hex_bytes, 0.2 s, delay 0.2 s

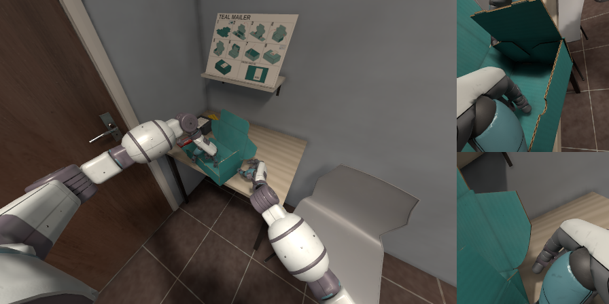R 87 601 524, -56 49 67, 74 -7 67, 33, tips 21 21 153, 21 95 155, 9 54 93. L -126 610 558, -23 97 2, -97 -23 4, 65, tips 20 2 153, 22 -114 156, 9 -54 93. Base. Head 18 44. Camera 1426, 0 69 73, 100 0 0

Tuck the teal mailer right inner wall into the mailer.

8237F982F9767D1730B848008008008008008008008008008008008008008008006C58008008008007ED7F4800800800800800800800800
